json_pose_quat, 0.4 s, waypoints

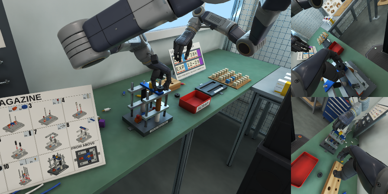R 457 -271 254, 0 1 -100, 2 100 1, 43, tips 15 18 124, 23 75 125, 6 76 125, -10 40 66, -22 39 59. L 369 -7 204, 0 1 -100, 31 95 1, 24, tips 15 -28 124, 23 -67 125, 6 -67 124, -10 -41 57, -22 -41 52. Base. Camera -118 569 608, 60 -61 -52, -69 -72 5
{"right": {"position": [0.457, -0.271, 0.254], "rotation": [0.000, 0.009, 1.000, 0.003], "gripper": 0.043, "thumb": [0.015, 0.018, 0.124], "index": [0.023, 0.075, 0.125], "middle": [0.006, 0.076, 0.125], "ring": [-0.010, 0.040, 0.066], "little": [-0.022, 0.039, 0.059]}, "left": {"position": [0.369, -0.007, 0.204], "rotation": [0.000, -0.156, -0.988, -0.005], "gripper": 0.024, "thumb": [0.015, -0.028, 0.124], "index": [0.023, -0.067, 0.125], "middle": [0.006, -0.067, 0.124], "ring": [-0.010, -0.041, 0.057], "little": [-0.022, -0.041, 0.052]}, "base": [0.000, 0.000, 0.000]}

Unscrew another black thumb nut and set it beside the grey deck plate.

{"right": {"position": [0.457, -0.272, 0.253], "rotation": [0.000, 0.009, 1.000, 0.004], "middle": [0.006, 0.077, 0.125], "ring": [-0.010, 0.041, 0.066], "little": [-0.021, 0.039, 0.058]}, "left": {"position": [0.369, -0.007, 0.203], "rotation": [0.002, 0.193, -0.981, -0.003], "gripper": 0.008, "thumb": [0.019, -0.054, 0.115], "index": [0.022, -0.055, 0.122], "middle": [0.005, -0.055, 0.120], "ring": [-0.011, -0.043, 0.057], "little": [-0.022, -0.042, 0.051]}}
